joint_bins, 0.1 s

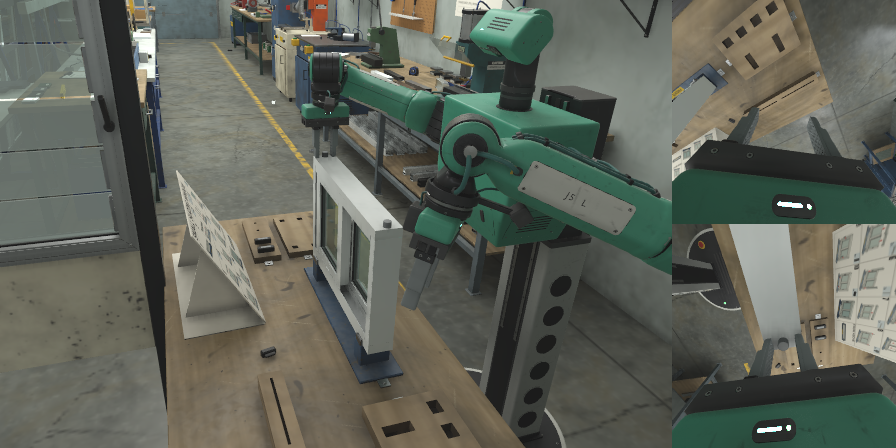R joints 108 51 -83 122 -69 101 -16, 447 -203 1161, 0 0 -100, 100 0 0, 32. L joints 127 79 -102 110 97 -98 -10, 505 470 1184, 24 0 -97, 63 76 15, 72. Torso joints 644. Base. Camera 800 1012 1577, -27 -86 -44, -96 29 2

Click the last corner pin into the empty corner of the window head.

131 127 130 125 131 131 128 75 128 128 128 128 128 128 128 167 128 128 128 128
